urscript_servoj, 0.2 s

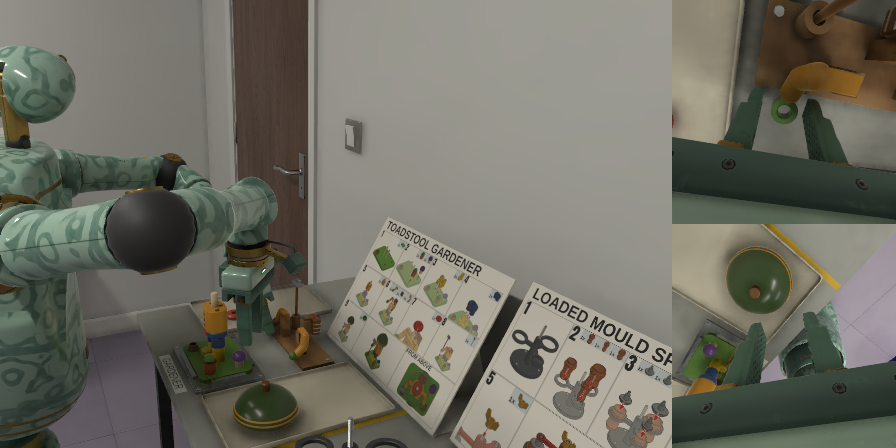R joints 129 58 -119 124 -107 94 -112, 410 -255 196, 0 1 -100, -57 -82 -1, 37. L joints 94 26 -109 96 88 -73 104, 528 98 26, 25 -5 -97, 8 -99 8, 39. Torso joints 292. Base. Camera 194 -1164 654, 35 89 -29, 93 -37 1
servoj([2.2520, 1.0078, -2.0684, 2.1675, -1.8676, 1.6468, -1.9560]) # right
rq_move(170) # right
servoj([1.6404, 0.4599, -1.9105, 1.6832, 1.5440, -1.2798, 1.8132]) # left
rq_move(165) # left
set_torso([0.292])
set_base([0.000, 0.000, 0.0000])

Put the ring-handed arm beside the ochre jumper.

servoj([1.6413, 0.4626, -1.9102, 1.6850, 1.5454, -1.2802, 1.8117]) # left
rq_move(255) # left
set_base([0.000, 0.000, 0.0001])
